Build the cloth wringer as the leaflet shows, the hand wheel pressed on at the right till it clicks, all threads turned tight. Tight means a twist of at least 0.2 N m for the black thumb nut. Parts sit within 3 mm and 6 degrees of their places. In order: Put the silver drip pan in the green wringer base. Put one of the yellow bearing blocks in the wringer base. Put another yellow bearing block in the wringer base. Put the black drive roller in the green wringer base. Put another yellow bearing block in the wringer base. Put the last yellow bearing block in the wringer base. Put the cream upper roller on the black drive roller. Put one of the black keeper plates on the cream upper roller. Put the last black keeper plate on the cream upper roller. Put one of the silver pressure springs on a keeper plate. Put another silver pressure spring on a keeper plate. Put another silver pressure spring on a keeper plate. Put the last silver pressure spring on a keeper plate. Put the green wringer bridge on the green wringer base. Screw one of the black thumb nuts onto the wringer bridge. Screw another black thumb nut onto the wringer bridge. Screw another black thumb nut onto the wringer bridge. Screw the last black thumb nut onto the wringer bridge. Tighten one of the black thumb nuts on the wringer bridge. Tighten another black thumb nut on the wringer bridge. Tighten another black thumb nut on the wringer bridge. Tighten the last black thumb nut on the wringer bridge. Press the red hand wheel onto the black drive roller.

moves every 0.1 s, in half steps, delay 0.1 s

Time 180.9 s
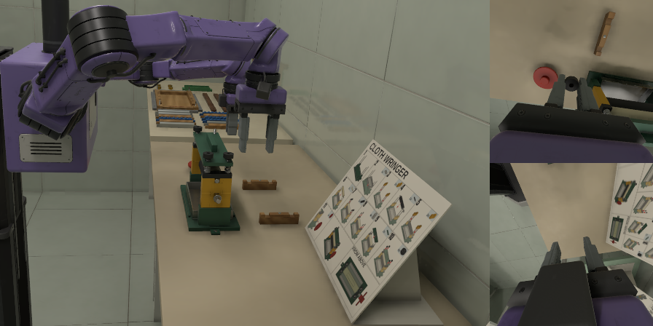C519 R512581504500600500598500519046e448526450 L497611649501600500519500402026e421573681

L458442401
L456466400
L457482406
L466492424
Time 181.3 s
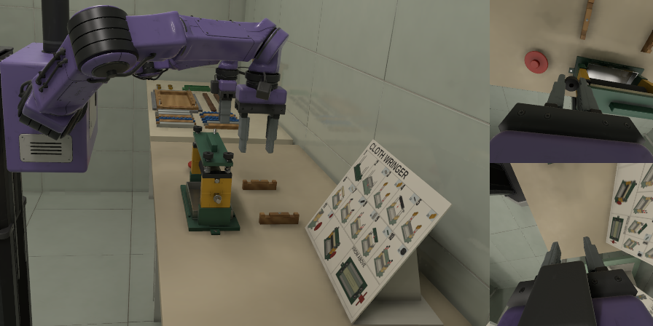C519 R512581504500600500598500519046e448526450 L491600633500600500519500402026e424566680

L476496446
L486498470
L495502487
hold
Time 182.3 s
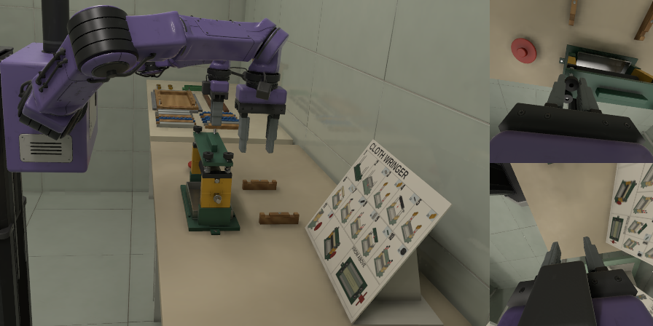C519 R512581504500600500598500519046e448526450 L486599622500600500519500402026e427564679

L498518500
L500518500
L500516500
L500514500
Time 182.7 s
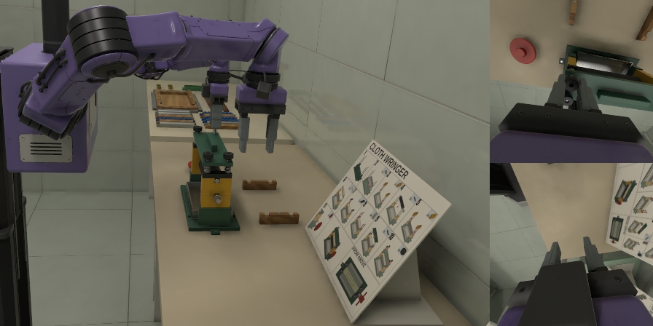C519 R512581504500600500598500519046e448526450 L486602622500600500519500402026e427567679

hold
hold
hold
hold
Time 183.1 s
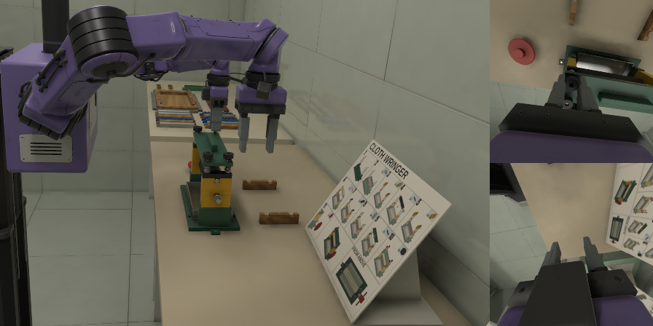C519 R512581504500600500598500519046e448526450 L486604622500600500519500402026e426567679

L500502500
L500506500
L500508500
L500508500500506500500
L500506500500542498500
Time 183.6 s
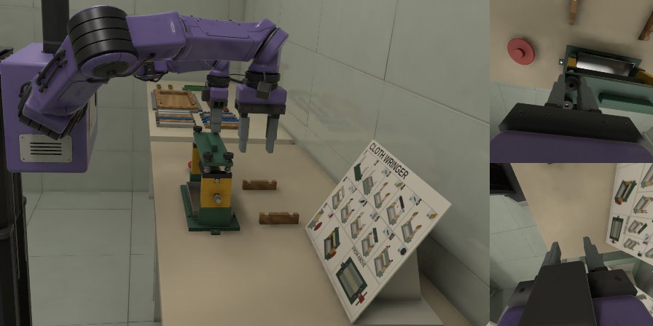C519 R512581504500600500598500519046e448526450 L486605622500600500519500402026e426568679

L500504500500584498500e501524498
L500504500500616500500
L500504500500630500500e506540492
L500504500500634500500
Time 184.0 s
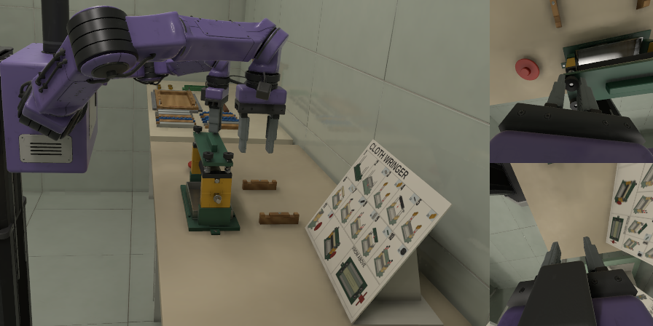C519 R512581504500600500598500519046e448526450 L486605622500600500473500404026e427570678

L500504500500636500500
L500504500500636500500
L500504500500628500500
L500504500500592500500
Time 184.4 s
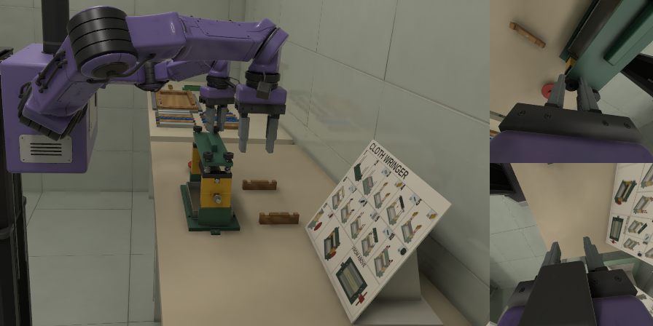C519 R512581504500600500598500519046e448526450 L486605623500600500413500451026e428576677

hold
hold
hold
hold
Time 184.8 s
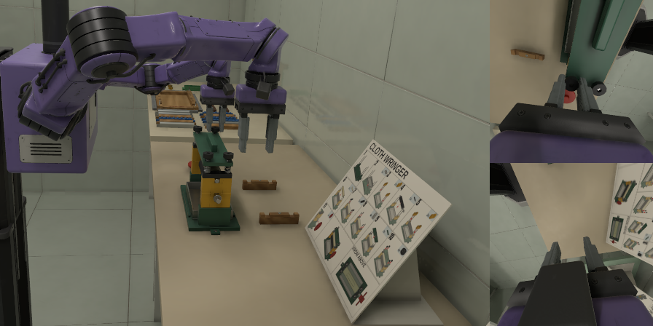C519 R512581504500600500598500519046e448526450 L486605623500600500402500479026e428579676

hold
L500504498500502500514
hold
hold
hold
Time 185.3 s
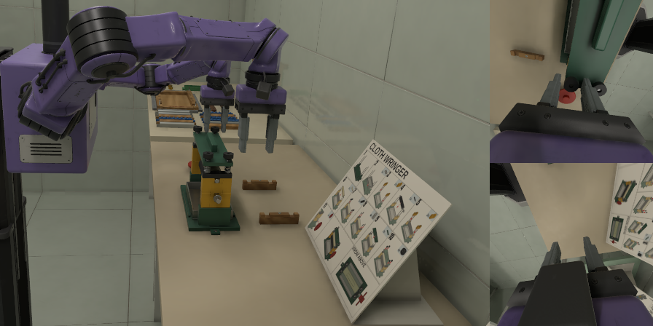C519 R512581504500600500598500519046e448526450 L486605622500600500402500480040e428579676

hold
hold
R496504517500460500497 L500500500500456500495
R491510537500420500500 L500500502500412500500
R482520573500390500500 L500498502500378500500
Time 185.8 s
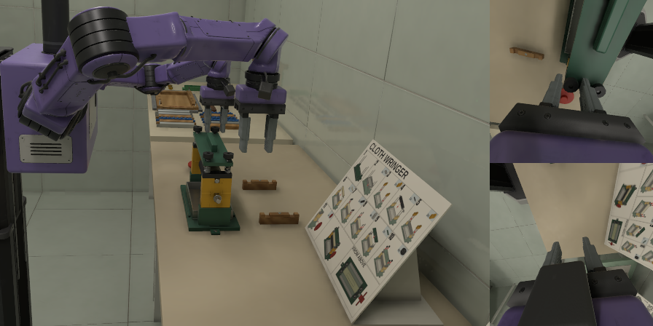C519 R512582506500600500596500529043e448527451 L486605622500600500405500469035e428579676

R474528602500380500500 L500498502498368500500e492462510
R469534621500378500500 L500498502498366500500
R468536632500378500500 L500500500500364500500
R466538635502376500500e564520564 L500500500500364500500e493466506
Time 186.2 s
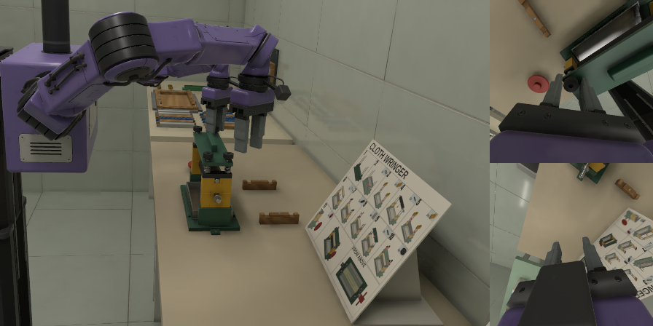C519 R508586522500600499555501583043e455528455 L486605622500600500453500412035e427572678

R466538635502376500500e563524570 L500500500500364500500
R466538635502376500500e563530577 L500498500500366500500
R466538633502376500500e561532585 L500498500500366500500
R468540624502376501500e556540583 L498498500500364500500
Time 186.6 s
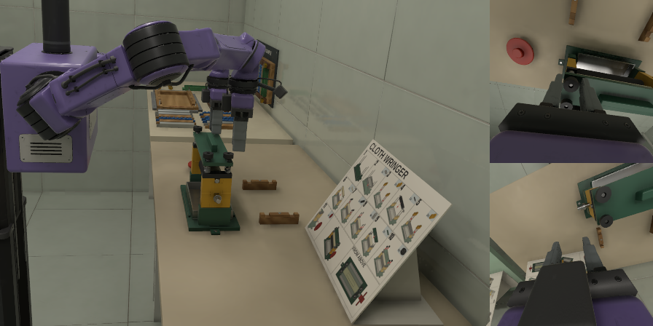C519 R503593544500600499487501599043e465531467 L486605622500600500529500404035e426566679

R473542604502376501500e549548572 L498500500500364500500
R481546571502378501500e541558547 L500500500500364500500
R489548538502378500500e532564521 L500498498500364500500
R497542513502376500500e525566502 L500498498500364500500
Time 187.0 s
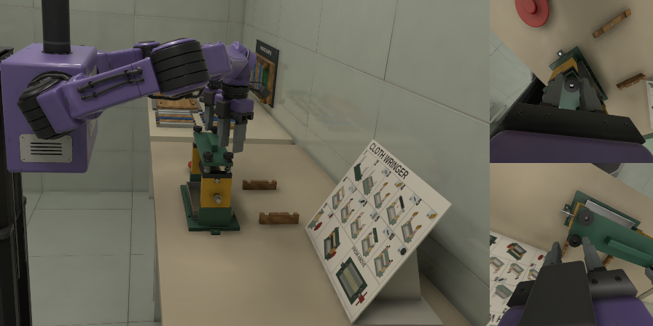C519 R498600560500600499425500566043e474538480 L486605623500600500589500453035e425561679

R499532502502382500500 L500498498500366500500
R500518500502416500500 L500498500500366500500e497468497
L500498500500366502500
L500500500500364502500e499468494
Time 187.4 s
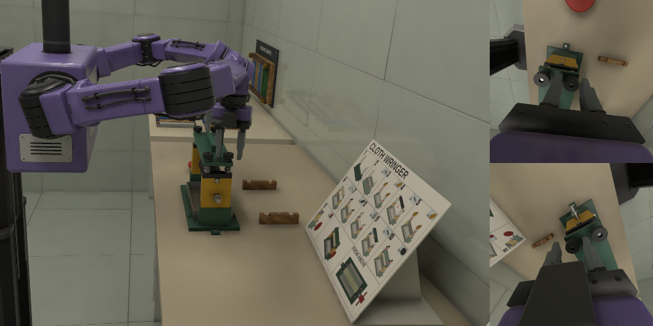C519 R498605561500600500401500511043e477548480 L486605622500600500595500530035e424555679

L500500500500364500500
L500500500500364500500e495472495
R500500500500500500500 L500498500500364500500
L498498500500364500500e495472495
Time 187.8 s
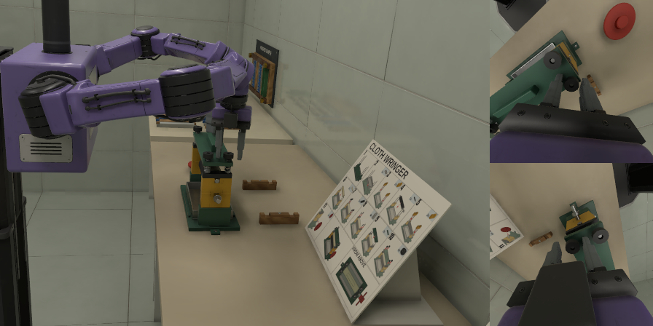C519 R498605561500600500400500508043e478548480 L486605622500600500546500589035e423550678

L500498500500366500500
L500500500500366500500
L500500500500366500500e496468491
L500498500500364500500
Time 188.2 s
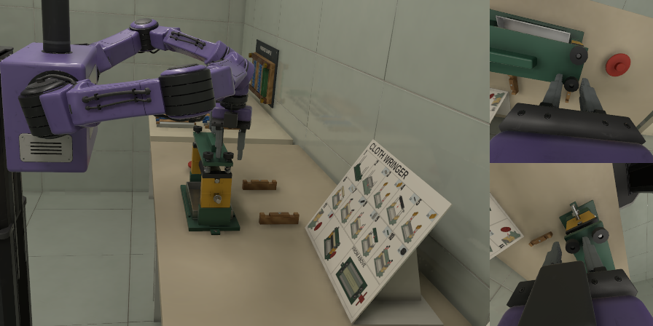C519 R498605561500600500400500508043e478548480 L486605622500600500470500595035e423544677

L500498498500364500500e495468489
L500498500500364500500
L500500500500372500500e495466487
L500500500500408500500
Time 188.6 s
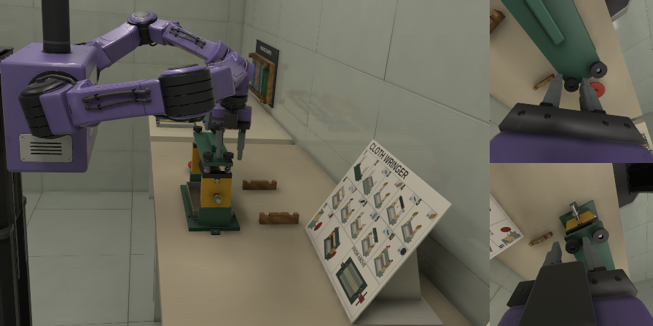C519 R498605561500600500400500508043e478548480 L486605622500600500411500546035e422538675

hold
L498500500500482500500
hold
hold
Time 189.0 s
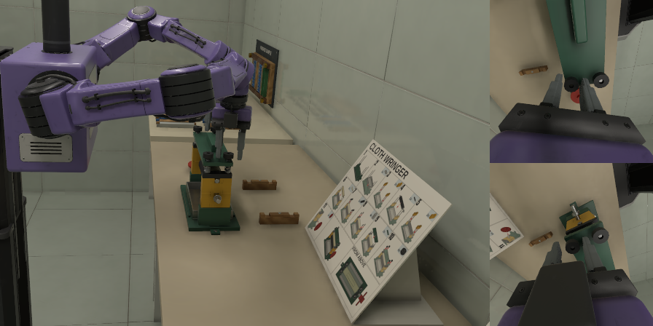C519 R498605561500600500400500508043e478548480 L486605622500600500401500516035e421535674

hold
R498500499500542500473 L500498500500544500481
R498500499498584500500 L500498500500588500500e503528512
R498500500498616500500 L500500500500620500500
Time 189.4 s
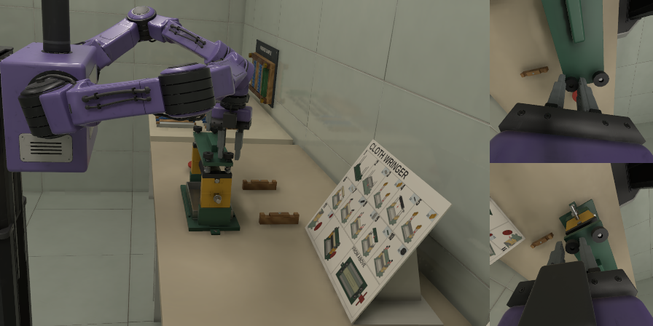C519 R498605561500600500402500519024e477548480 L486605622500600500404500528025e421535674

R502500500500628500500e487458507 L500500500500630500500e504540515
R500500500500632500500 L500500500500632500500
R500500500500632500500 L500500500500632500500e505538513
R500500500500632500500e483454513 L500500500500632500500
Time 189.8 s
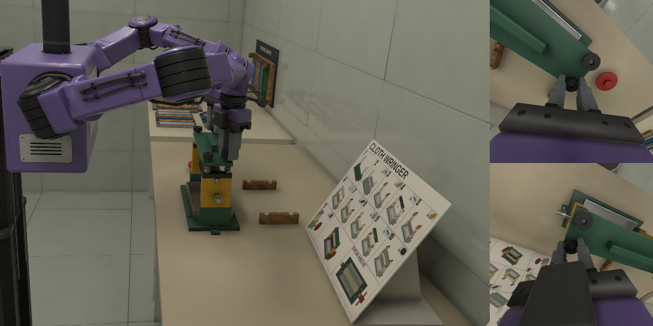C519 R498605561500600500439500580024e475541481 L486605622500600500448500586025e422541676

R500500500500632498500 L500500500500632500500
R500500500500632500500 L500500500500632500500
R500500500500632500500e478452520 L500500500500632500500e506532507
R498500500500632500500 L502500500500632500500
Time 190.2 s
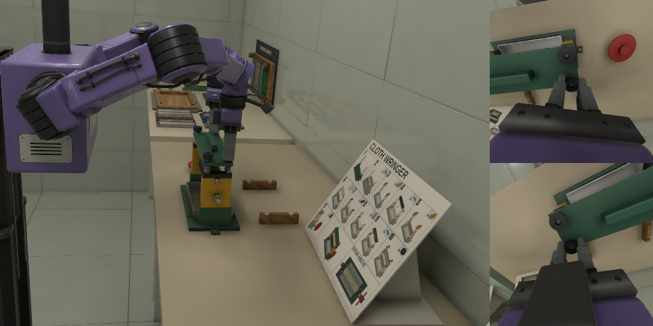C519 R498605561500600500512500599024e472532483 L486605623500600500522500598025e423547678

R499500502498632500500e477454524 L502500500500632500500
R499500502500632500500 L500500498500632500500e505532505
R499500502500632500500 L500500498500632500500
R500500502500632500500 L500500498498632500500e505534503
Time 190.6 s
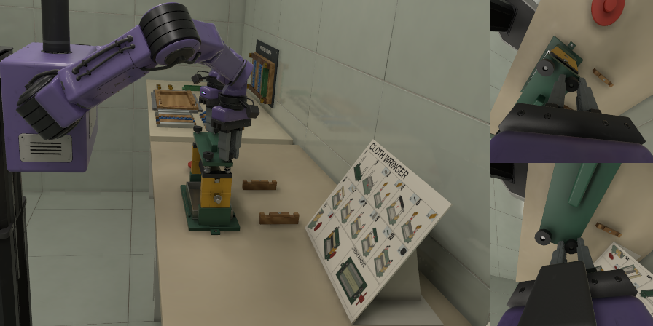C519 R498605561500600500577500563024e468525487 L486605623500600501584499555025e424552679

R500500502500632500500 L500500498498632500500
R501500504500632500500 L500500498498632500500
R501500504500632500500e464458544 L500500498500634500500e506532500
R501500504500632500500 L500500498500634500500
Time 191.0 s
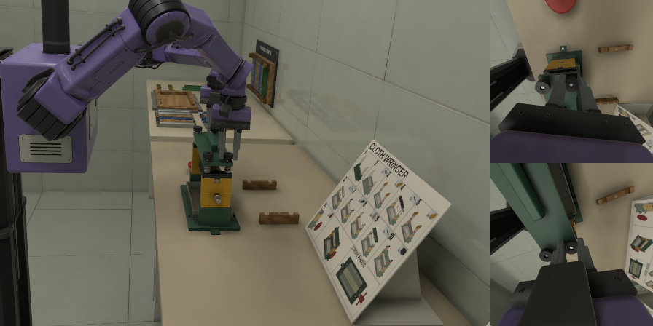C519 R498605561500600500600500492024e462517493 L486605623500600500598500481024e424557679

R501500504500630500500 L500500498500634500500
R503500503500630500500 L500500498500632500500e506532499
R503500503500632500500 L500500498500632502500
R503500503500632498500e458474554 L500500500500632502500e507536496
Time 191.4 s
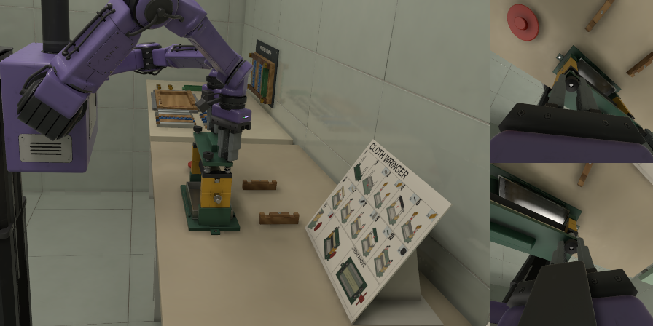C519 R497605561500600500566500425024e456510501 L486605622501600500557500418024e425562679

R502498501500632498500 L500500500500632502500
R502498501500632498500 L500500500500632500500e507536494
R504498501500624498500 L500500500500626500500
R504498501500588498500 L500500500500590500500
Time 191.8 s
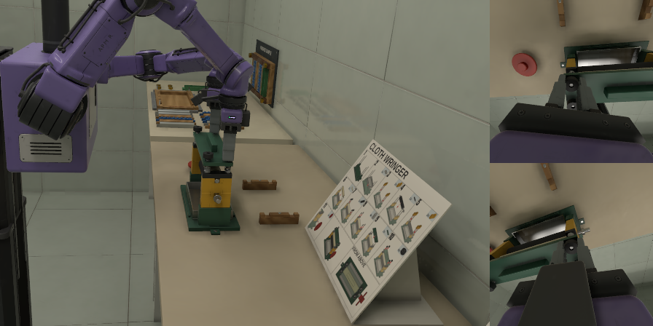C519 R497605561500600500496500400024e448506510 L486605622500600500484500401024e426568679

R504498501500548498500
L500500500500518500500
hold
hold
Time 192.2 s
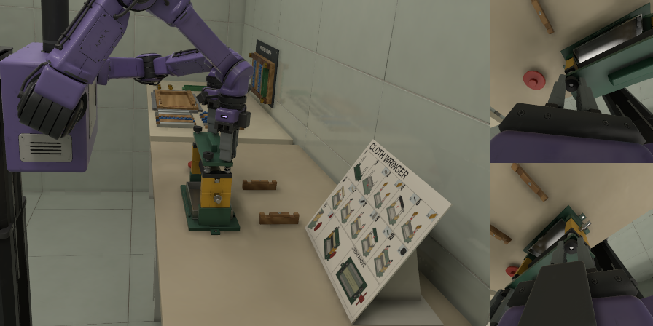C519 R497605561500600500466500406024e445505515 L486605622500600500455500411024e427571678

hold
R504498501498458500510 L500498500500452500510e497492503
R504498501498418500500 L500498500500406500500
R500500500498386500500 L500500500500372500500
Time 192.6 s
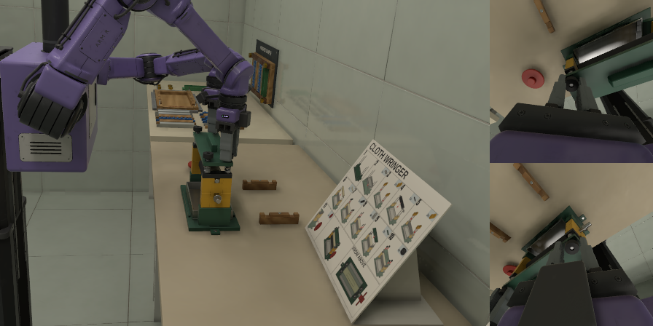C519 R498605561500600500476500403034e445505514 L486605622500600500467500406034e427571678

R498502499500376500500e539520444 L500500498500360500500e495464505
R498500499500374500500 L498500499500358500500
R500500500500376500500 L498498500500356500500e493468504
R502500500500376500500 L500498500500356500500
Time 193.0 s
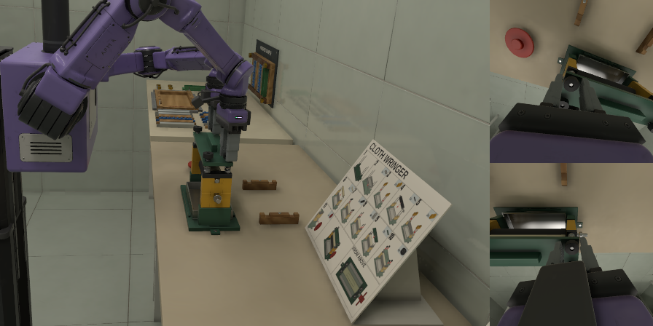C519 R498605561500600500545500411034e452507506 L486605622500600500544500410034e426565679

R500500500500376500500 L500500500500358500500e494468501
R500500500500376500500 L500500500500358500500
R500500500500376500500 L500500500500358500500e496470499
R500500500500376500500 L500498500500356500500
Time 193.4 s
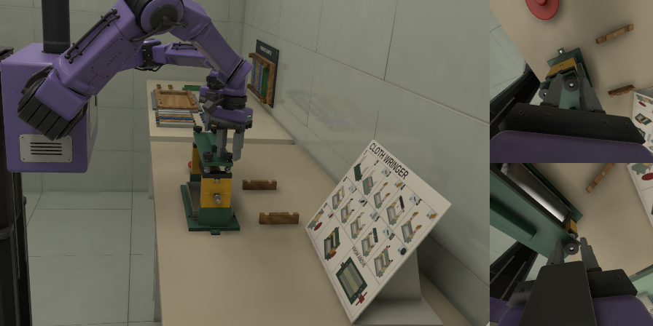C519 R498605561500600500593500463034e458512498 L486605622500600500596500472034e425559679

R500500500500376500500e539544457 L500500500498356500500e495470497
R500500500500376500500 L500500500498356500500
R500500500500376500500 L500500500500358500500e495470497
R500500500500376500500 L500498500500358500500
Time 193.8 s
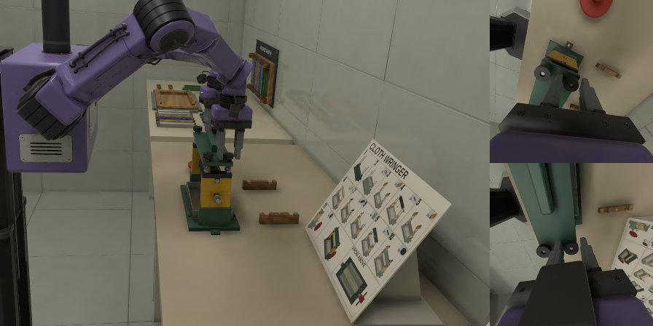C519 R498605561500600500594500534034e465519491 L486605622500600500585500553034e424554679

R500500500500376500500e529548470 L500498500500358500500e497470495
R500500500500376500500 L500498500500358500500
R500500500500376500500 L500500500500358500500e496468493
R501500498500376500500 L500500500500356500500
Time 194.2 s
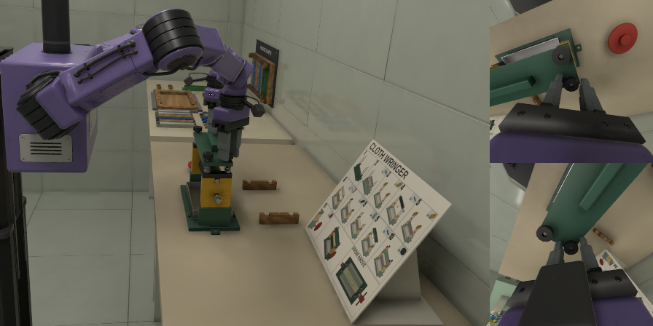C519 R498605561500600500547500588034e470527486 L486605622500600500519500598034e423548678

R500500498500374500500e522548480 L500500500500356500500e494466491
R500500500500374500500 L500500500500356500500
R500500500500382500500 L500500500500364500500e495468489
R500500500500416500500 L500498500500404500500
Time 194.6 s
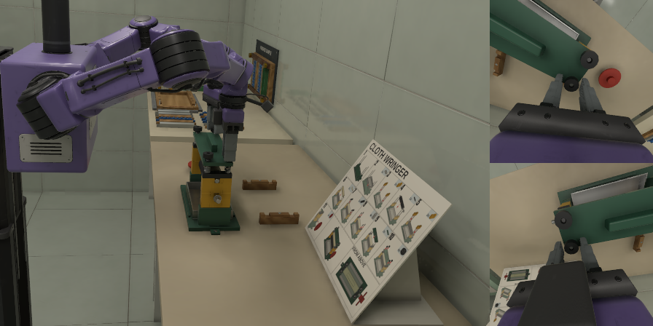C519 R498605561500600500477500597034e473535483 L486605622500600501440500580034e422542677

R500500500500462500482 L498498500500456500482
R500500500500526500500 L498500500498524500500
R500500500500580500500e489476507 L500500498498580500500e502522510
R500500500500614500500 L500500498500614500500
